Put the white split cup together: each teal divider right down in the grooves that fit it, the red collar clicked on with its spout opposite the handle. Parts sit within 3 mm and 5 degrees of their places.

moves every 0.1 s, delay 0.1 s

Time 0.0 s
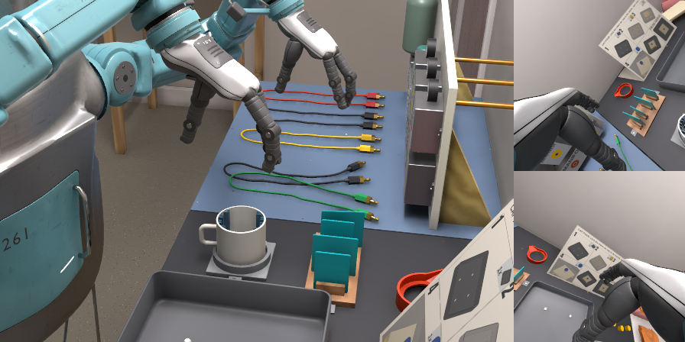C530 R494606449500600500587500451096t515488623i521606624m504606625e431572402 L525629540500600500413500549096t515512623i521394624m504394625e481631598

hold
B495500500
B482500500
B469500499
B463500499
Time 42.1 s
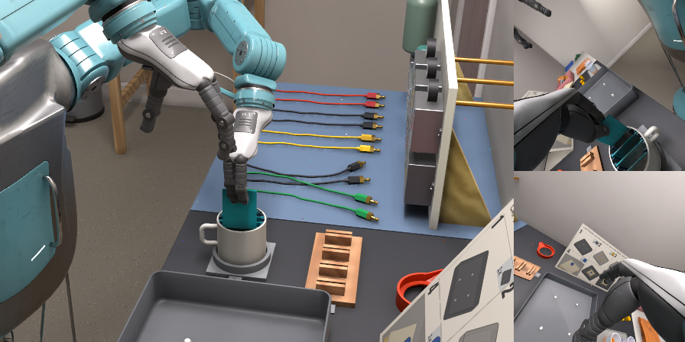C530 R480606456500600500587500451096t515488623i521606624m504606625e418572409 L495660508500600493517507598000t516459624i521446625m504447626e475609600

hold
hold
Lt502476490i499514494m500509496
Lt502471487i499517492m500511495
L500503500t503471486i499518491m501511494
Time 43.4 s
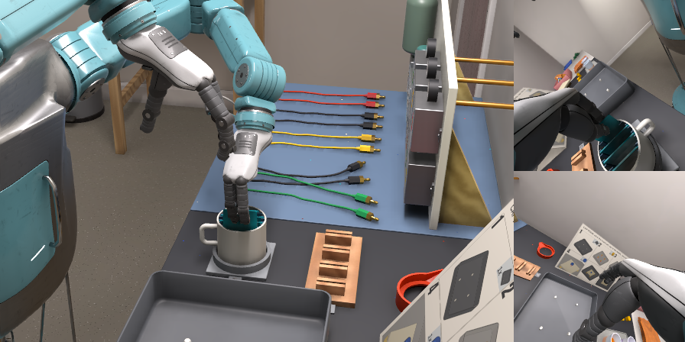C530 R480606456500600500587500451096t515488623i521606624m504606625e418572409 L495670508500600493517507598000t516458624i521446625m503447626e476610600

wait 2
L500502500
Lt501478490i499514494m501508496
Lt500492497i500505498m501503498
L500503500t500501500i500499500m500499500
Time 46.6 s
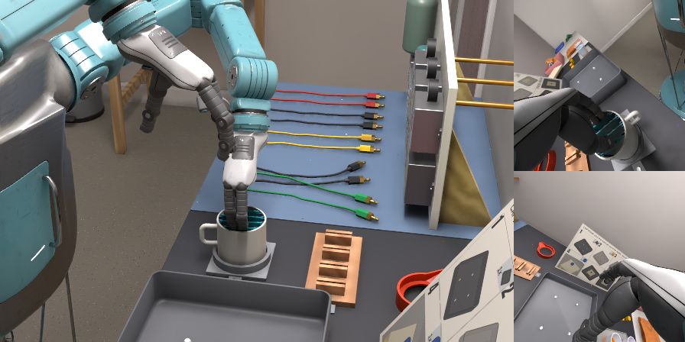C530 R481606456500600500587500451096t515488623i521606624m504606625e418572409 L495671514501600510510490599046t515483625i521422626m504421626e476606599

L514477494500495500500t500518499i500481499m500477498
L528484489499490500500t500519500i500487500m500485499
L540496485499485500500t500516499i500490500m500489500
L547502483498483499500t500513498i500493500
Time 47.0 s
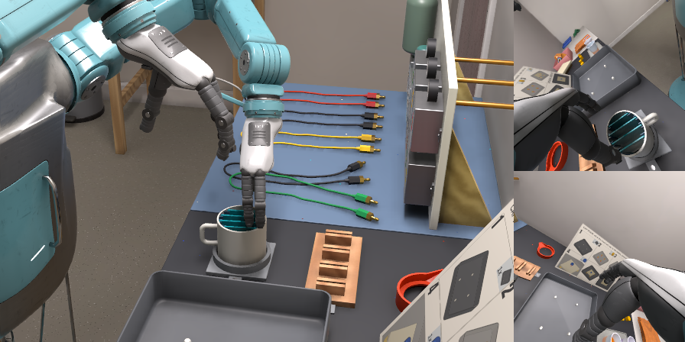C530 R480606456500600500587500451096t515488623i521606624m504606625e418572409 L506665510500600509496491599091t515505625i521401625m504398625e479599593

L548503482498483499500i500495499
L548503482498483499500i500496499
L549504481498482498500
L549504481498482498500
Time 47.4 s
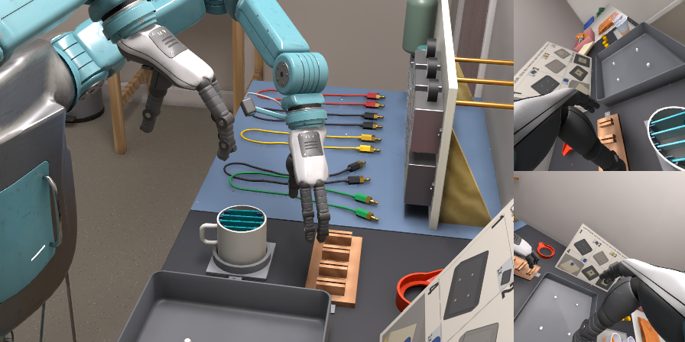C530 R480606456500600500587500451096t515488623i521606624m504606625e418572409 L526666501499600507470493595096t515512623i521395624m504394625e487593580

L549503482498482498500
L549503482498482498500
L549504482498483498500
L549504482498483499500
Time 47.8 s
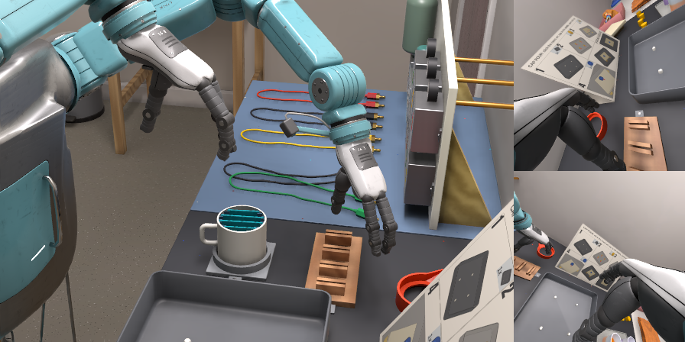C530 R480606456500600500587500451096t515488623i521606624m504606625e418572409 L547667493499600504447496585096t515512623i521394624m504394625e493593565

L547503482497483499500
L542503485498484498500
L536503487499487498500
L527502491499490499500
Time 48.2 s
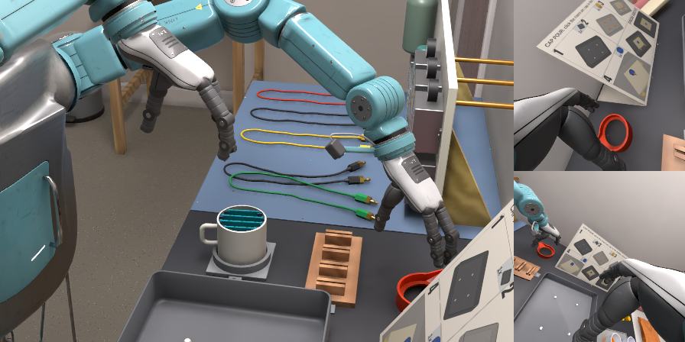C530 R480606456500600500587500451096t515488623i521606624m504606625e418572409 L564669486499600501430499571096t515512623i521394624m504394625e498598550

L518501494499493499500
L509500498
hold
hold
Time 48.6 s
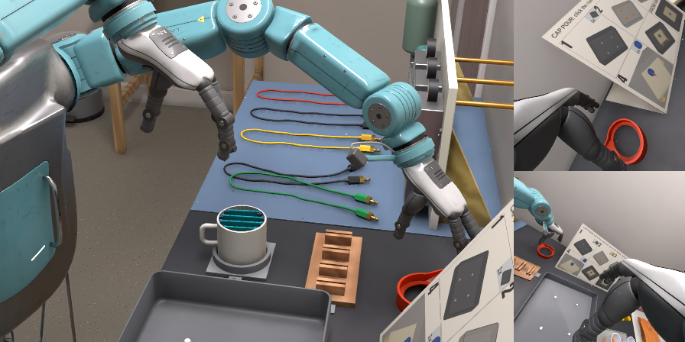C530 R480606456500600500587500451096t515488623i521606624m504606625e418572409 L569669484500600500425500567096t515512623i521394624m504394625e499601545

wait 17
R500501500 L500501500
R501506500e510517497 L500507499e503509503
R502515499e521536494 L501517499e506520506
R503524498500500501500e526547493 L502526500501500501500e507526508
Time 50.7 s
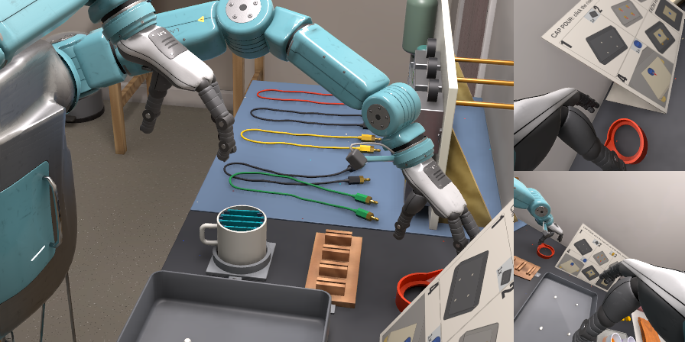C530 R480608456500600500587500451096t515488623i521606624m504606625e422580408 L569671484500600500425500567096t515512623i521394624m504394625e500605547

R502526499e525547495 L501526500e507525507
R499523501e521541497 L499522500e507521506
R499519501e518536499 L499518500e505518507
R499515501500500500500e512525500 L500514500499500500500e504514507
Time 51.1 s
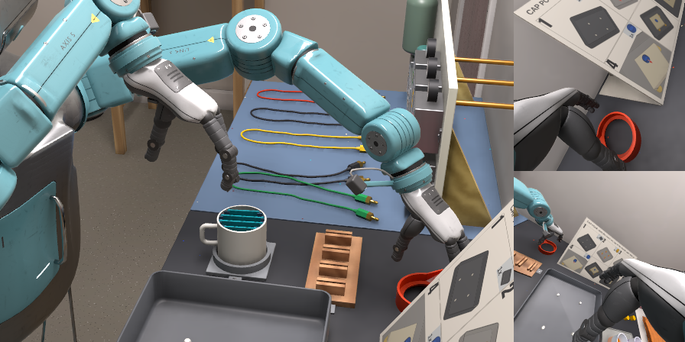C530 R481618456500600500587500451096t515488623i521606624m504606625e431598406 L569682484500600501425499567096t515512623i521394624m504394625e503614549

R498507501e505512501 L500506500e502509507
L499499501e501504505
L499497500500500499500
R499499501
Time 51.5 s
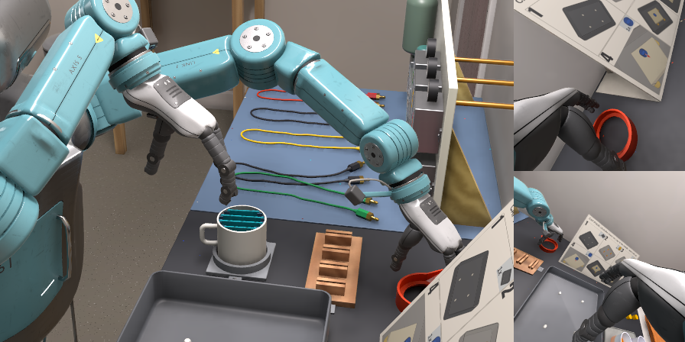C530 R481621456500600500587500451096t515488623i521606624m504606625e432601407 L570684484500600500425500567096t515512623i521394624m504394625e504616552

R500502500500500500500
L501502500
hold
hold
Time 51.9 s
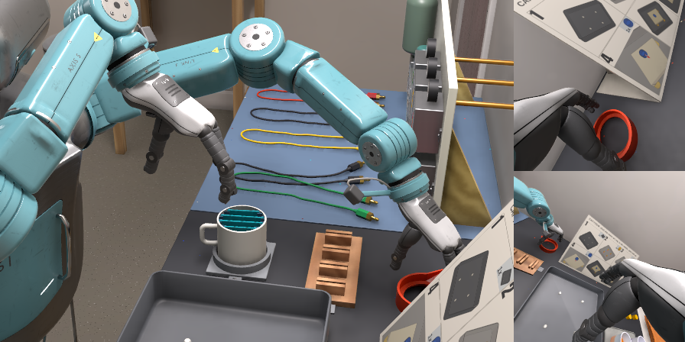C530 R480621456500600500587500451096t515488623i521606624m504606625e432601406 L569684484500600500425500567096t515512623i521394624m504394625e504616551

hold
hold
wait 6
L500505500
L500510500500501501500
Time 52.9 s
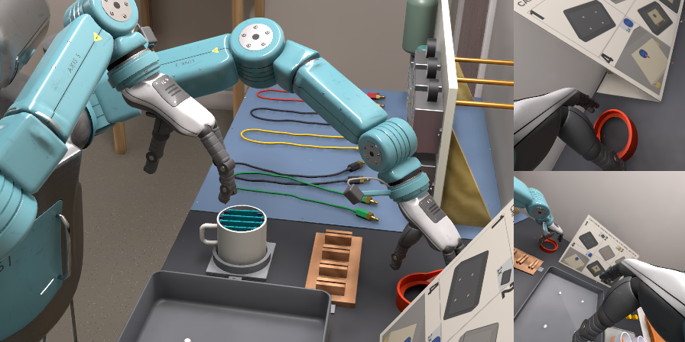C530 R480621456500600500587500451096t515488623i521606624m504606625e432601406 L569684484500600500425500567096t515512623i521394624m504394625e504617551

L501513500
L501514500
L500513500
L500512500
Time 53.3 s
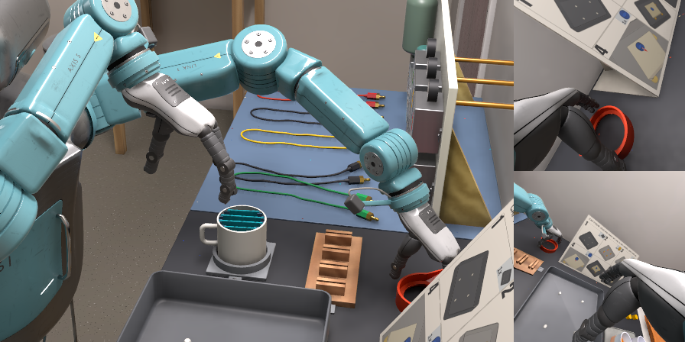C530 R480621456500600500587500451096t515488623i521606624m504606625e432601406 L569690484499600500426500567096t515512623i521394624m504394625e505620550

L500507500
hold
hold
hold
hold
